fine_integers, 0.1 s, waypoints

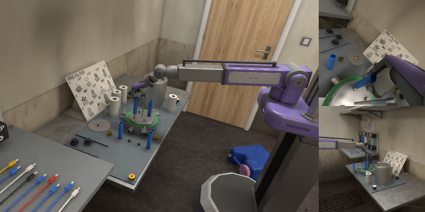R 848 89 904, 1 0 -100, 100 0 1, 15, tips 14 32 122, 24 61 122, 8 63 123, -8 29 64, -17 31 56. Base. Camera 533 1251 1555, 13 -86 -49, -96 -22 14
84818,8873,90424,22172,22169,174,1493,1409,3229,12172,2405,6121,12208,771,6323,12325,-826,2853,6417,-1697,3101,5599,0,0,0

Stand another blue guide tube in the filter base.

84698,8457,89464,22080,22279,148,118,1707,6052,10859,2174,4960,11832,540,4675,11539,-867,2864,6265,-1631,3111,5679,-26,30,-3
